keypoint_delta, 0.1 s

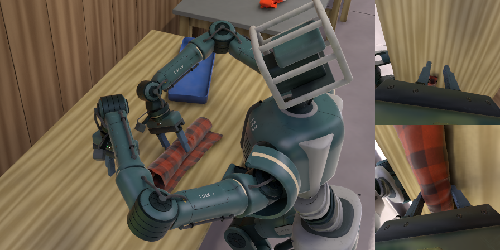R -10 1060 1223, 42 87 -25, -75 49 44, 63. L -161 928 969, -1 100 -1, -85 0 53, 30. Base. Camera 1093, 1 62 79, 100 -2 0

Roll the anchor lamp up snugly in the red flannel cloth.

R498511501486503509551472471 L500500500500500500500500500 B500500500
